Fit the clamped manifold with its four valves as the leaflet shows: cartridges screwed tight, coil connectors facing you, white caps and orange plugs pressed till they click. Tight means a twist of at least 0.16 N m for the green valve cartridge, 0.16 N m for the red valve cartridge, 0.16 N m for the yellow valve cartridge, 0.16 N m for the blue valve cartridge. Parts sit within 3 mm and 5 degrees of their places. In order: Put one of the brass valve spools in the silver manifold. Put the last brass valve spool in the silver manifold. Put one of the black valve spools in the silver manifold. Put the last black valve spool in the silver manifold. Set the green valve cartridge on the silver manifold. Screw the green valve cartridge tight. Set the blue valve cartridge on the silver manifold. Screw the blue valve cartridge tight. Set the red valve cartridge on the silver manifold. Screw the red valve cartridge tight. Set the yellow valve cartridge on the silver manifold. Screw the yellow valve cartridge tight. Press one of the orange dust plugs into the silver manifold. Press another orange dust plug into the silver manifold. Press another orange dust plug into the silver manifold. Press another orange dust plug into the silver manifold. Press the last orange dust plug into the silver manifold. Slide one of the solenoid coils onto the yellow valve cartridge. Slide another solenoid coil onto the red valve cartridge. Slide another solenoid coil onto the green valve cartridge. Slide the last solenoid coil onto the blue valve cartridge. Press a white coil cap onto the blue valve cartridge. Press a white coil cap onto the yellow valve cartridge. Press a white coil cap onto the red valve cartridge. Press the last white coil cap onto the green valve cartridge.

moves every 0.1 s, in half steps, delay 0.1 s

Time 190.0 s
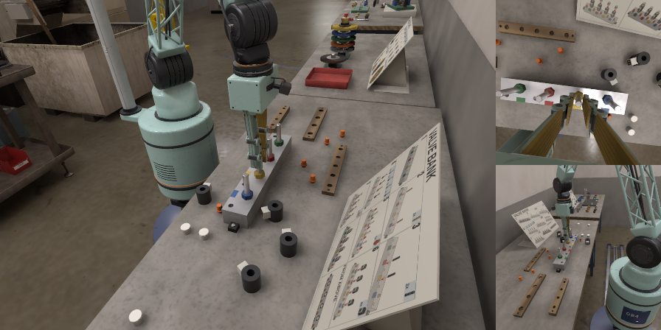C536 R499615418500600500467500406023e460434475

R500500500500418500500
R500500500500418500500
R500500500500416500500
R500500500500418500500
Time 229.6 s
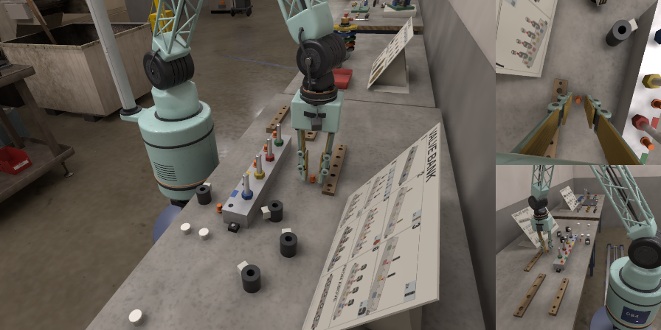C536 R538635423500600500406500535033e492450465

hold
hold
hold
R500496500
R500478500
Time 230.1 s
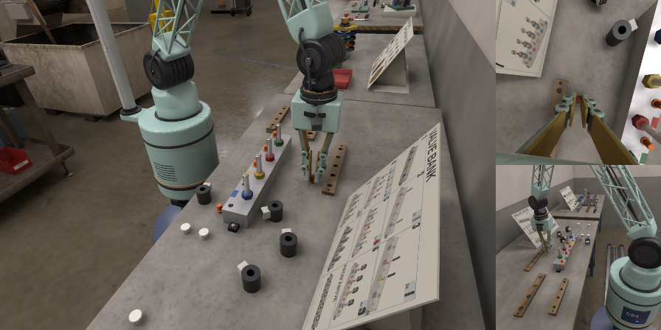C536 R538635423500600500406500535013e492450465

R500452500
R498422499
R492402498499500502500
R471396493
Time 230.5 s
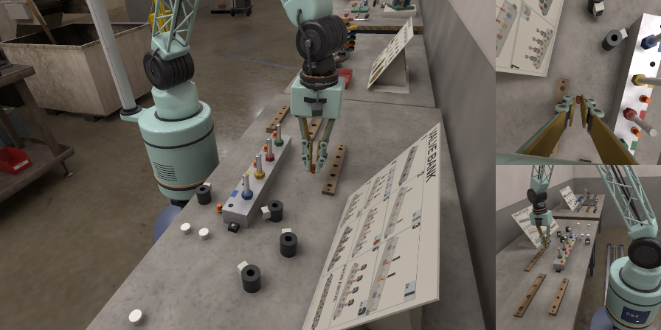C536 R538623423501600500406501535013e486445470

R448402486
R421422479
R401444474
R388466469
